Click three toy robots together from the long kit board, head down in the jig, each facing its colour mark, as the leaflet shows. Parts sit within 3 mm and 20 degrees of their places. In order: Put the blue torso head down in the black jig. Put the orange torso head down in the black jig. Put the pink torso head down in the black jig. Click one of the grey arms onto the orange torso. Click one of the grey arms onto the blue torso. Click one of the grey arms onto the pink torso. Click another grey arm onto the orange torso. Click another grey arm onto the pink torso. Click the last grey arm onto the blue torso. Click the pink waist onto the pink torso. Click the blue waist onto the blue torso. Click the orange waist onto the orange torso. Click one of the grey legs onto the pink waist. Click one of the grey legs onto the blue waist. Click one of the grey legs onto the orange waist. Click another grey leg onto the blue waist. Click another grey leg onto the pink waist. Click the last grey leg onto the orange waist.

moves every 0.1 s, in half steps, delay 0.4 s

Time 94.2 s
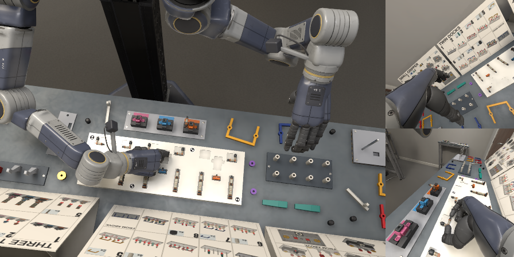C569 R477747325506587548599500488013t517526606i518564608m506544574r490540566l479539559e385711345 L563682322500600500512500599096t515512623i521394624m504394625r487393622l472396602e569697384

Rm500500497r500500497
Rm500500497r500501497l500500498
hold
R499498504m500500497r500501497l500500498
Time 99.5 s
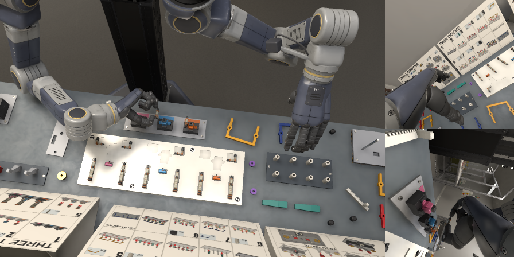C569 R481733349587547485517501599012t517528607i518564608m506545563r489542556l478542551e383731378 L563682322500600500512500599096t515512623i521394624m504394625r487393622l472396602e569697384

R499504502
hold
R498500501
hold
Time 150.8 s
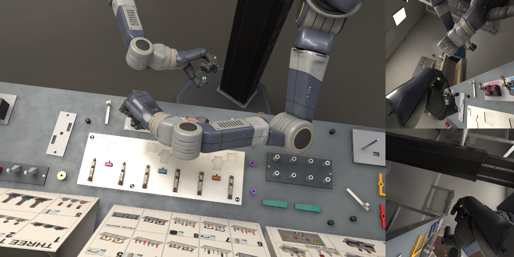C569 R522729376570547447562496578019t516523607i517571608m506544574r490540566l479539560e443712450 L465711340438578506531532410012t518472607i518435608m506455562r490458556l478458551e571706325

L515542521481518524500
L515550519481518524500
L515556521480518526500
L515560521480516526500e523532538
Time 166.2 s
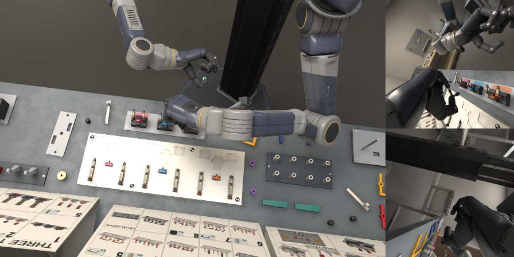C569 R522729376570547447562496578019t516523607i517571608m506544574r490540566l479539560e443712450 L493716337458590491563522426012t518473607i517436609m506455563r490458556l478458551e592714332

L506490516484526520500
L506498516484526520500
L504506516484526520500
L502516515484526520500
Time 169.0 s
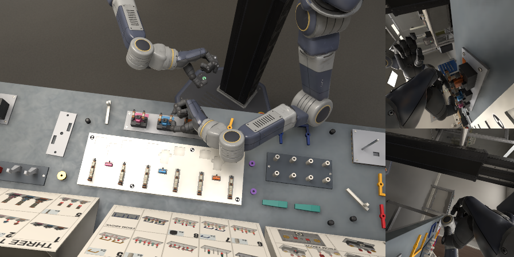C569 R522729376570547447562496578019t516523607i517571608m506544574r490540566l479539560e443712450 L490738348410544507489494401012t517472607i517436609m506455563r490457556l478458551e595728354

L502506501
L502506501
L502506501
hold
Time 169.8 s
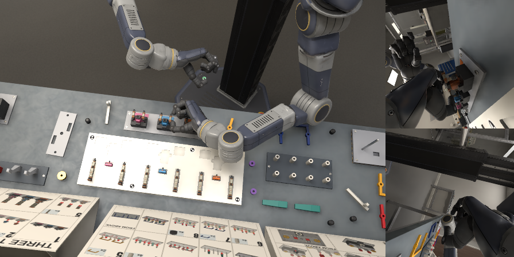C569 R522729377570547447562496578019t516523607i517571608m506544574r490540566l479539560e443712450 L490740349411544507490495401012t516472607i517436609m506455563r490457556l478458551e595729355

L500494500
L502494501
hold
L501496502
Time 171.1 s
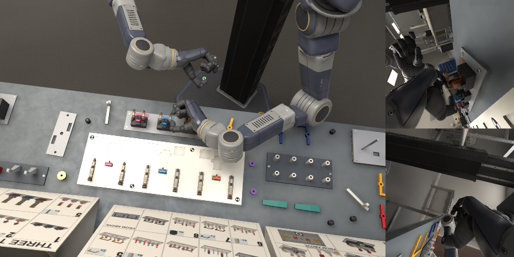C569 R522729376570547447562496578019t516523607i517571608m506544574r490540566l479539560e443712450 L490739348411544507490495401012t517472607i517436609m506455563r490457556l478458551e595728355

L502498501t500502499i499496499m500500506r500502506l501502505
L506496502m500500506r500501504l501502506
L512488501m500500506r500502505l500501503
L521482500i500501500m500501505r500502503l500500502
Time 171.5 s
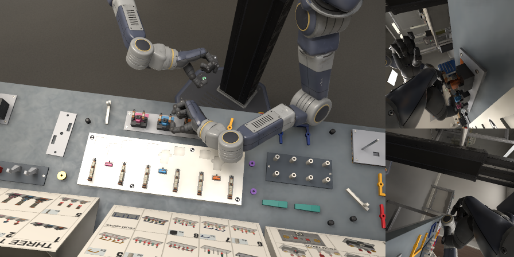C569 R522729376570547447562496578019t516523607i517571608m506544574r490540566l479539560e443712450 L490740349411544507490495401016t517475607i517433609m506455563r490457556l478458551e595729355

L529474500r500502503l500500502
L531472501r500500502
L521482500m500500501r500500502
L508494500l500501501
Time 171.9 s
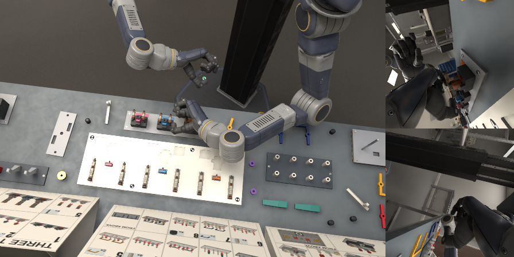C569 R522729376570547447562496578019t516523607i517571608m506544574r490540566l479539560e443712450 L491739348411544507490495401020t517477606i517429608m506456570r490458562l479460557e595729355

hold
hold
Ll501500500
hold
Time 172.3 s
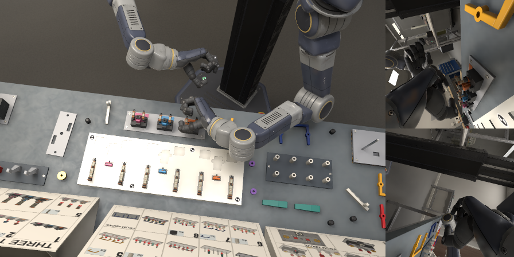C569 R522729376570547447562496578019t516523607i517571608m506544574r490540566l479539560e443712450 L497734348411544506490495401019t517477606i517430608m506457574r490460565l478460559e598729357

L499498502
hold
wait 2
Lt500500502i500499502
Lt501505509i499492510
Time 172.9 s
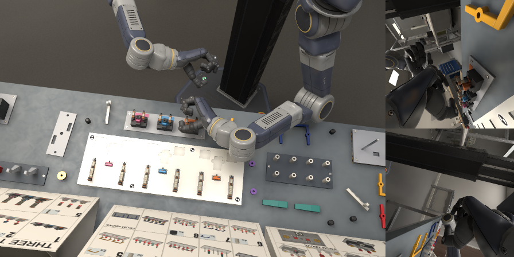C569 R522729376570547447562496578019t516523607i517571608m506544574r490540566l479539560e443712450 L496734348411544507490495401019t517477606i517430608m506457574r490460566l479461559e598729357

Lt502517516i498479516
Lt500528515i499472513
Lt500529508i500477506
Lt498518502
Lt498508499i500494499
Lt498503499
hold
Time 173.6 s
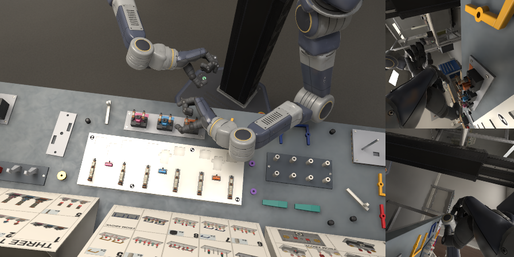C569 R522729376570547447562496578019t516523607i517571608m506544574r490540566l479539560e443712450 L496734348411544507490495401045t518493622i515409624m506457574r490460566l479461559e598729357

R497498503500502500500 L502494501500498500500t499491501i500510501
R485490508504510501500 L500474494504492495500t499483502i500517502
R468480512508518502500 L498452485510486488500t500483501i500516501
R449476512510526503500 L496436476513480485500t500487500i500513500e503474445
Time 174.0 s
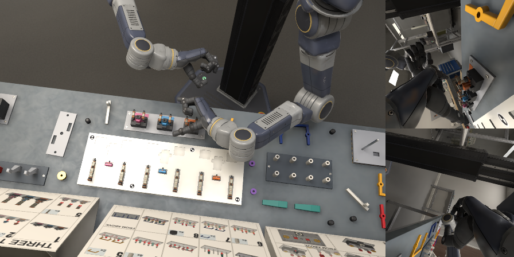C569 R522729376570547447562496578019t516523607i517571608m506544574r490540566l479539560e443712450 L496734348411544507490495401070t516511623i515396624m506457574r490460566l479461559e598729357

R435476509512532503500 L492434471514476481500t500489500i500511500
R429480502513534504500e494474557 L484444470514474479500t500486500i500512500
R424486495513536506500e495472548 L475456472516474482500t500487500i500512500
R418492487513536506500e495478538 L468474472516474482500t500490500i500511500
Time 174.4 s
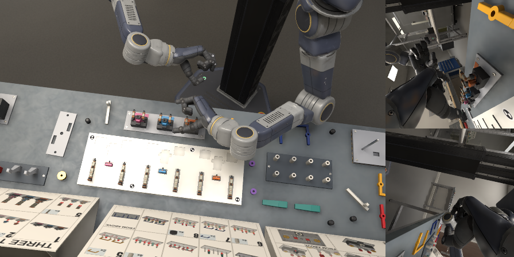C569 R518727377566550443568494573019t516523607i517571608m506544574r490540566l479539560e442711455 L496729346412548503496499400049t515497625i515410626m506457574r490460566l479461559e597728354

R415498484513534504500e496482528 L462488473516474480500t500493500i500505500
R414500482513534504500e497482524 L458502473516474482500t500498500i500504500
R416500482512536503500e496480522 L455512477516474482500i500501500
R416500487512536503500 L453518476514474481500t501495499i501508499m500500499r500500499
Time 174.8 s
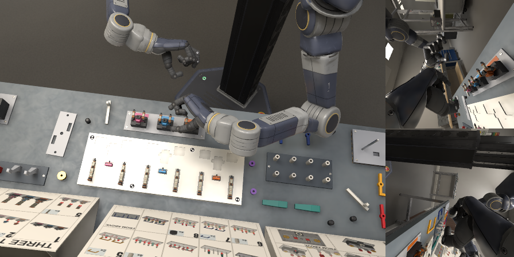C569 R502723377548557434584491553019t516523607i517571608m506544574r490540566l479539560e442706468 L493717339421561494515509402027t515482625i515424625m506457574r490460566l479461559e596720341

R419498491512536503500 L453518476514474481500t500499500i500501500m499500500r500499500
R419496491512536503500 L455514477516474482500t500493499i500507499m500500499r500500499
R419496491512536503500e492476514 L457510477516472482500t499501500i499497500m500500501r500500501
R417496491512536503500e490474512 L459504476513472483500
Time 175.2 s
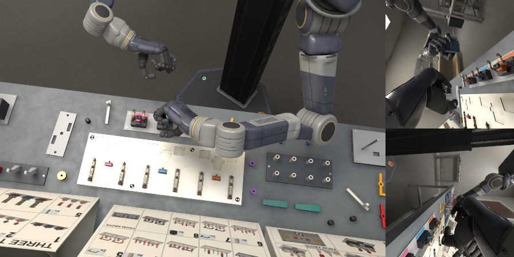C569 R482723373528565430595489528019t516523607i517571608m506544574r490540566l479539560e441702474 L484718333434574488536517408018t515477625i515430625m506457574r490460566l479461559e590715333

R415498492512536503500e490476507 L461498476513472483500
R413498492509536505500e489478501 L461494476513472483500t500501500
R413498490509536505500e488476499 L459494476513472483500
R413500492512536503500e485474496 L459498478513470485500
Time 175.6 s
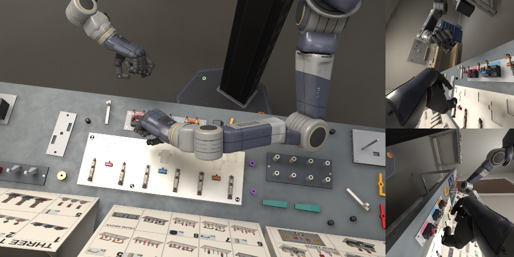C569 R462723371508572431599489500019t516523607i517571608m506544574r490540566l479539560e440698478 L474722327449585486556520420011t515472624i516435625m506457574r490460565l479461559e581710327

R417498493510534503500e483474493 L458504480513470485500
R431496495507528504500 L460512480513470485500
R451496496507522504500 L462518481513470485500
R475498499504512501500 L462526481511472484500
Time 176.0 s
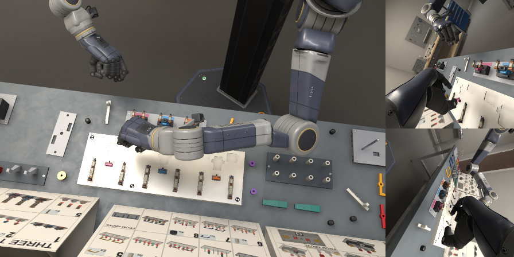C569 R442723369488578438596493472019t516523607i517571608m506544574r490540566l479539560e438692479 L465721322464592486574519436016t515475624i515432625m506457575r490460566l479461559e572703323

L463528483511472484500
L466532486513470483500
R504498501499500502500 L469532485511472484500
L476528489508476488500
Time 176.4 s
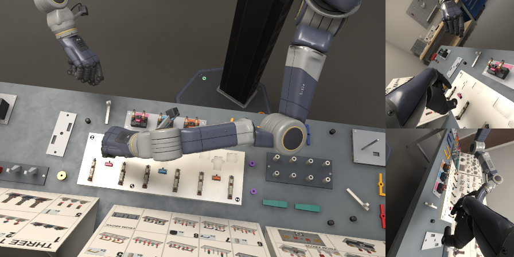C569 R426723368474581448587497451019t516523607i517571608m506544574r490540566l479539560e435688478 L456725317479597489589514456016t515475624i515432625m506457575r490460566l479461559e562697322

L483520493507482491500
L491512495505488495500
L497506497503494497500
L501504498501496498500
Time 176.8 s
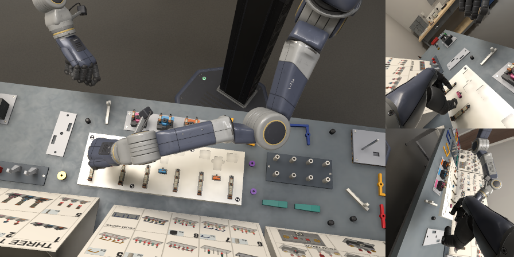C569 R424723368473581449587497450019t516523607i517571608m506544574r490540566l479539560e435687478 L448732314494600496597505477016t515475624i515432625m506457575r490460566l479461559e550693324

hold
hold
hold
hold
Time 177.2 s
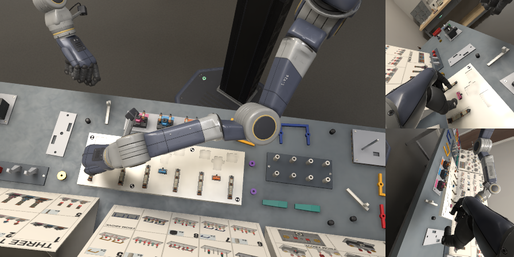C569 R425723368473581449587497450019t516523607i517571608m506544574r490540566l479539560e435687478 L445736312500600500599500487016t515475624i515432625m506457575r490460566l479461559e545691326

hold
hold
R505498497
R507498498 L504498499
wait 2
L504498501
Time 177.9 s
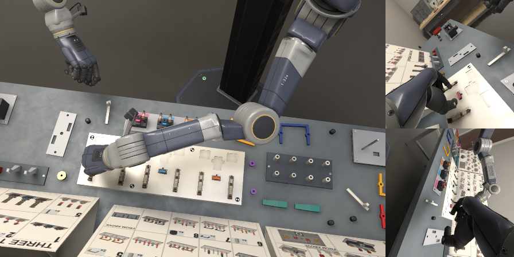C569 R425723368473581448587497450019t516523607i517571608m506544574r490540566l479539560e435687478 L445736312500600500599500488016t515475624i515432625m506457575r490460566l479461559e545691326

hold
L504502501
L505506504
L505514504
L504524501e499504502
L502528501
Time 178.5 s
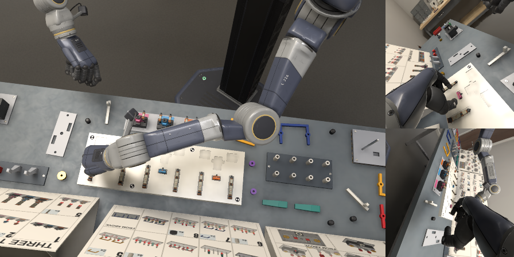C569 R425723368473581448587497450019t516523607i517571608m506544574r490540566l479539560e435687478 L445736312500600500599500488016t515475624i515432625m506457575r490460566l479461559e545691326

L504522501
L503514503
L502506501
L502502501
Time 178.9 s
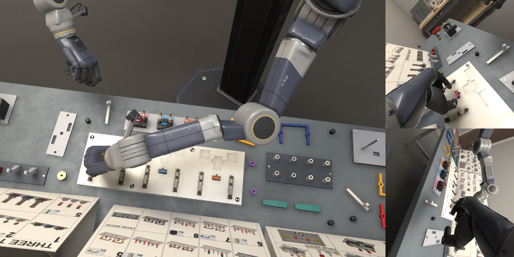C569 R425723368473581448587497450019t516523607i517571608m506544574r490540566l479539560e435688478 L445739313500600500599500488016t515475624i515432625m506457575r490460566l479461559e546692326

hold
hold
hold
Lt500496500i500504500
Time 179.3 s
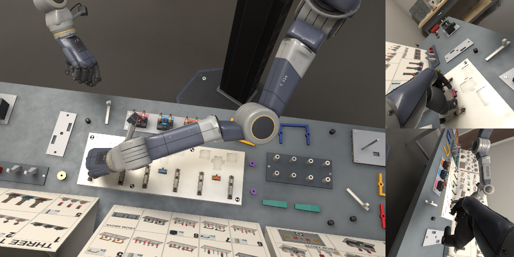C569 R425723368473581448587497450019t516523607i517571608m506544574r490540566l479539560e435688478 L445743312500600500599500488016t515475624i515432625m506457575r490460566l479461559e546693327

hold
Lt500496500
Lt500496500i500504500
Li500504500
Lt500501500i500501500
Lt501495498i501506498m500500499r500500499
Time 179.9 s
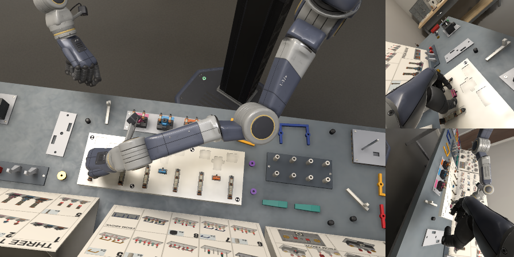C569 R425723368473581448587497450019t516523607i517571608m506544574r490540566l479539560e435688478 L445743312500600500599500488012t515472624i515434625m506457575r490460566l479461559e546693327

Lt501488496i502512496m500500497r500500497l500500497
Lt502483495i503515495
Li502514495m500500497r500500497
Li502515495m500500497r500500497l501500498
Lm500500497l501499498
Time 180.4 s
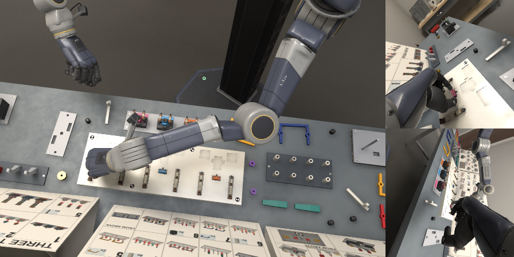C569 R425723368473581448587497450019t516523607i517571608m506544574r490540566l479539560e435688478 L445743312500600500599500488010t515471624i515436625m506457575r490460566l479461559e546693327

Lm500500497r500500497l501499498
Lm500500497r500500497l500500498
L504496501
L504494501m500500497r500499497l500500498
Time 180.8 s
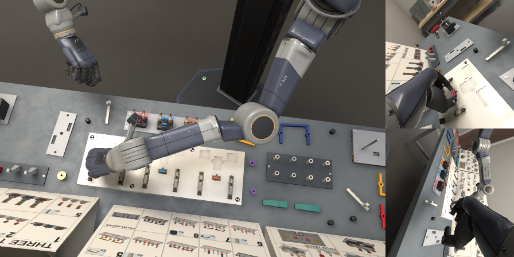C569 R425723368473581448587497450019t516523607i517571608m506544574r490540566l479539560e435688478 L445743312500600500599500488007t515469624i516437625m506456571r490460562l479461556e546693327

L504490501
L502484501m500500497l500499498
L502478501
L504474501m500499498r499499499
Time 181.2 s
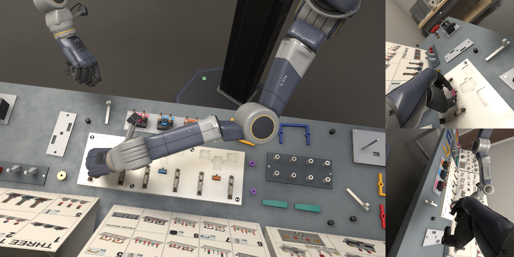C569 R425723368473581448587497450019t516523607i517571608m506544574r490540566l479539560e435688478 L445743313500600500599500488008t515470624i515437625m507456567r491460559l479460553e546693327

L504476501
L504480501
L502486501
L502492499r500498499l500499500
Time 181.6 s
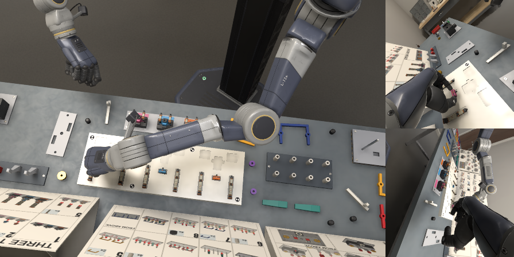C569 R425723368473581448587497450019t516523607i517571608m506544574r490540566l479539560e435688478 L445740313500600500599500488008t515470624i515437625m507456564r491459557l479459551e546692326

L504496501
hold
L504498501
hold
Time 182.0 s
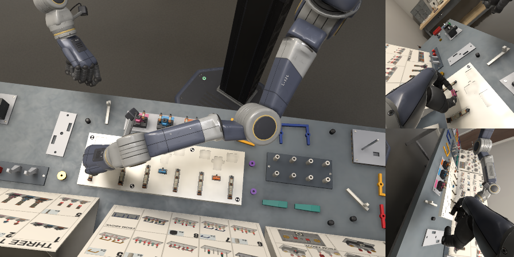C569 R425723368473581448587497450019t516523607i517571608m506544574r490540566l479539560e435688478 L445736312500600500599500488008t515470624i515437625m507455563r490459556l479459551e546691325

hold
L505472505491502502500
L507442510482502505500
L510422517473504507500e521476479
L512418522468504510500e521472477
L514430525466504509500
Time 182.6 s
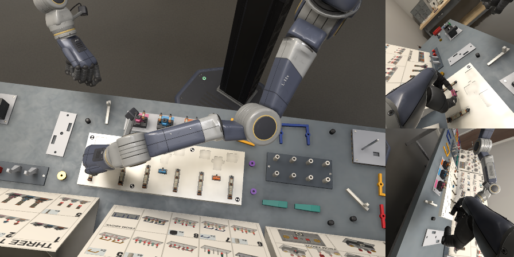C569 R425723368473581448587497450019t516523607i517571608m506544574r490540566l479539560e435688478 L445736312500600500599500488008t515470624i515437625m507455563r490457556l478458551e546691325

L514454525464504509500
L514480525464504509500
L515502527464504509500
L515520529464504509500
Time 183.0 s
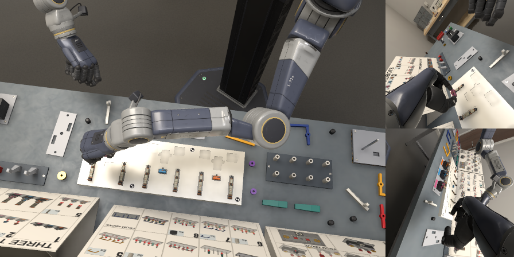C569 R425723368473581448587497450019t516523607i517571608m506544574r490540566l479539560e435687478 L446721315495598481599503485008t515470624i515437625m507455563r490457556l478458551e551687321

L516530532464504509500
L518530532464502509500
L517522534462500508500
L519512535463500506500
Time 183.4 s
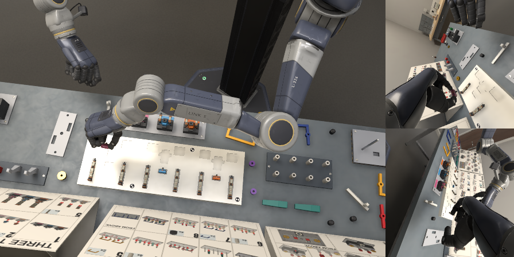C569 R425723368473581448587497450019t516523607i517571608m506544574r490540566l479539560e435687478 L449715320487589455598505481008t515470624i515437625m507455563r490457556l478458551e555687319

L519504537463498504500e487510511
L519500537463496504500
L519500537463494504500
L522508540463494504500
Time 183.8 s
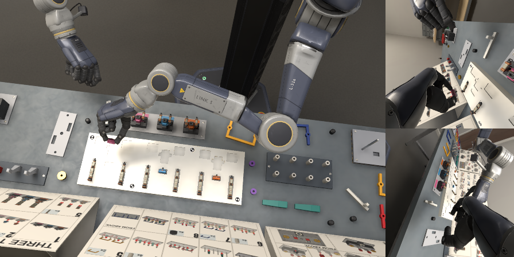C569 R425723368473581448587497450019t516523607i517571608m506544574r490540566l479539560e435687478 L452720326481572433597506478008t515470624i515437625m507455563r490457556l478458551e557694322

L523516542462494504500
L525522543462492504500
L525526545463492504500
L526528547463492504500e465518536
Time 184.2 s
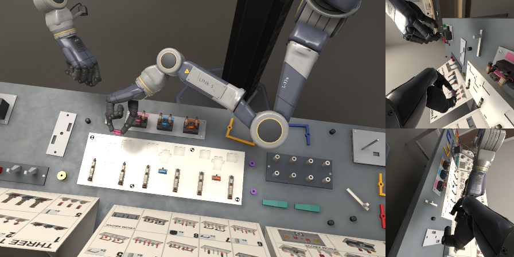C569 R425723368473581448587497450019t516523607i517571608m506544574r490540566l479539560e435687478 L456720333481550416598503480008t515470624i515437625m507455563r490457556l478458551e554697325

L527526545463494504500
L524520540470494504500
L520516531476496504500
L512522516
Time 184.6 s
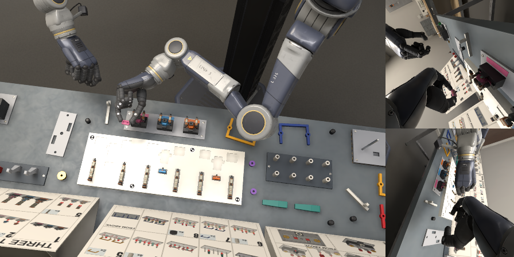C569 R425723368473581448587497450019t516523607i517571608m506544574r490540566l479539560e435687478 L461724342484524404599501484008t515470624i515437625m507455563r490457556l478458551e548702331

L505530504
L504526501
L502516501
L502510501500500500500
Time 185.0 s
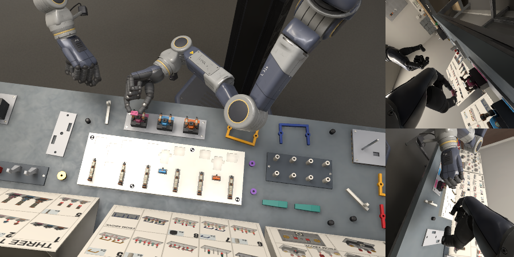C569 R425723368473581448587497450019t516523607i517571608m506544574r490540566l479539560e435687478 L465728351488501401599501488008t515470624i515437625m507455563r490457556l478458551e542705339

hold
hold
hold
hold
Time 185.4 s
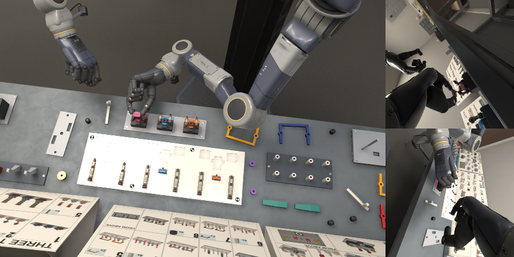C569 R425723368473581449587497450019t516523607i517571608m506544574r490540566l479539560e435687478 L466734351488500401599501488008t515470624i515437625m507455563r490457556l478458551e542707341

L502500501
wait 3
L504500501
L505502504498502499500
L505502504
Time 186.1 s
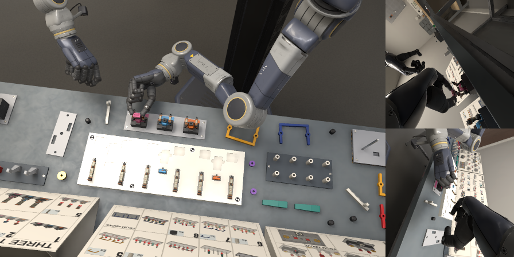C569 R425723368473581448587497450019t516523607i517571608m506544574r490540566l479539560e435687478 L466734351488500401599501488008t515470624i515437625m507455563r490457556l478458551e542708341

L503502503498502499500
L503504503
L502506501
L502504501
L502504501
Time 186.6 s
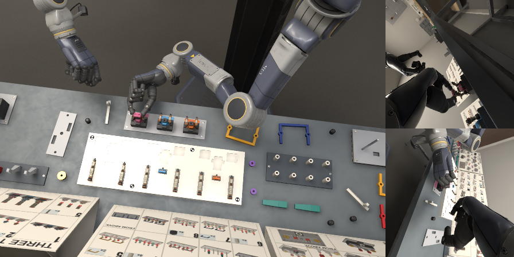C569 R425723368473581448587497450019t516523607i517571608m506544574r490540566l479539560e435687478 L466735352487499401599500487008t515470624i515437625m507455563r490457556l478458551e542708341

L504506501
L504506501
L502506499
L502506499
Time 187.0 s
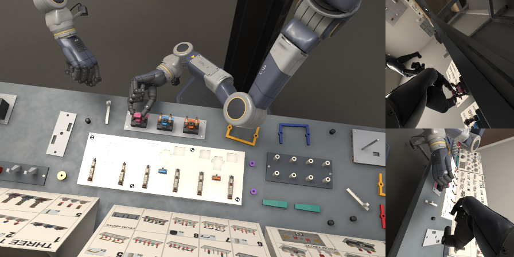C569 R425723368473581448587497450019t516523607i517571608m506544574r490540566l479539560e435687478 L466736352486498401599500486008t515470624i515437625m507455563r490457556l478458551e542708341

hold
L504504501
hold
hold
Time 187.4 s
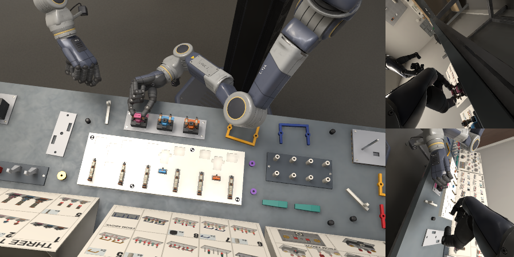C569 R425723368473581448587497450019t516523607i517571608m506544574r490540566l479539560e435687478 L466738352486498401599500486008t514469624i515437625m507455563r490457556l478458551e543709342

L502498499
L502494499
L502494499
L502494499
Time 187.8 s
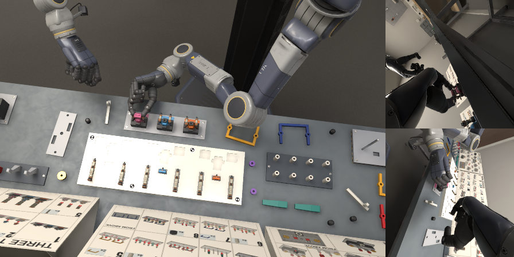C569 R425723368473581448587497450019t516523607i517571608m506544574r490540566l479539560e435687478 L466738352486498401599500486008t514469624i515437625m507455563r490457556l478458551e543709342

L504494501
hold
hold
hold
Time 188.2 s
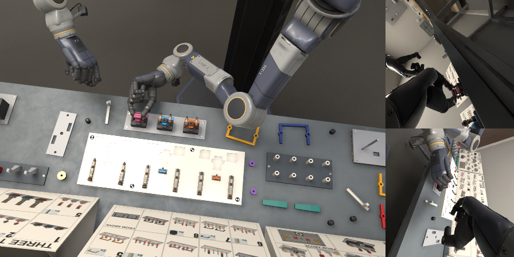C569 R425723368473581449587497450019t516523607i517571608m506544574r490540566l479539560e435688478 L466737352486498401599500486008t515470624i515437625m507455563r490457556l478458551e543709342

hold
L502502501t501492498i501507498
L502504501t501500500i500501500
L502504501t500502500i500498500
Lt500503500i500497500e496494499
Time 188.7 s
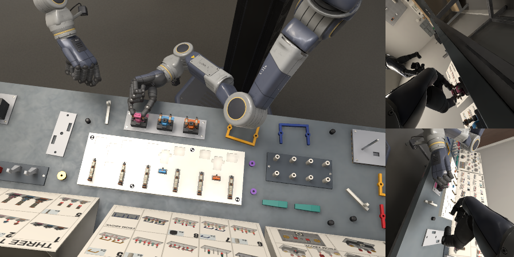C569 R425723368473581448587497450019t516523607i517571608m506544574r490540566l479539560e435687478 L466737352486498401599500486008t515470624i515437625m507455563r490457556l478458551e543709341

hold
Lt500502500
L504498501
L505496505
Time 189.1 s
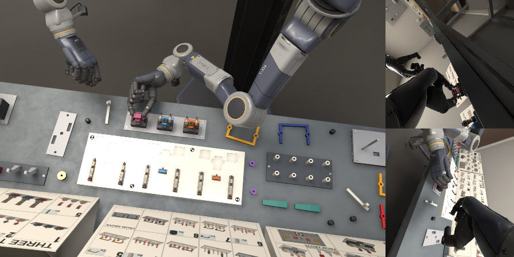C569 R425723368473581448587497450019t516523607i517571608m506544574r490540566l479539560e435687478 L466738352486498401599500486011t515471624i515435625m507455563r490457556l478458551e543709342

L504494514m500500502r500501501l500501501
L505492524t500501500i500499500m500501506r500501502l500500503
L507488535i500498500m500502507r500502506l501502505
L507482541502500501500t500502500m500501506r500501504l500501503
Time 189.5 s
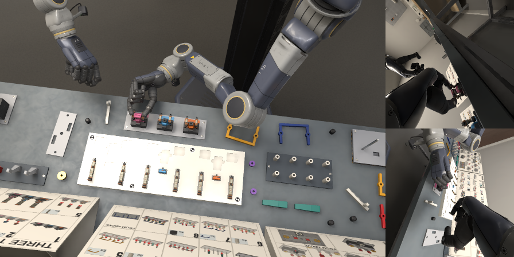C569 R425723368473581448587497450019t516523607i517571608m506544574r490540566l479539560e435687478 L466737352486498401599500486014t515473624i515434625m507455563r490457556l478458551e542708342

L502466538511502499500m500499504r500503504l501502505
L496450530520502497500m500499504r500501505
L489436524526500495500m500500502l501501503
L485428523533502493500m499500502l500500502e480478496
